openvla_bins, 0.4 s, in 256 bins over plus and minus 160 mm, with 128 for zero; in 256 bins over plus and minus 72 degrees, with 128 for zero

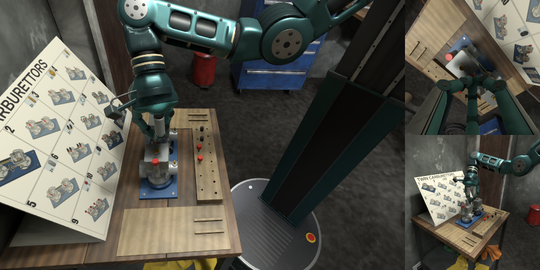R -106 -2 512, -8 70 71, -37 -68 63, 0, tips 0 -8 152, 6 3 151, -6 4 152. Base. Camera 520, 8 -69 -72

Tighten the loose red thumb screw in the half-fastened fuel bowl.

128 129 129 123 183 185 0 128 125 129 131 129 129 125 130 129 128 128 128
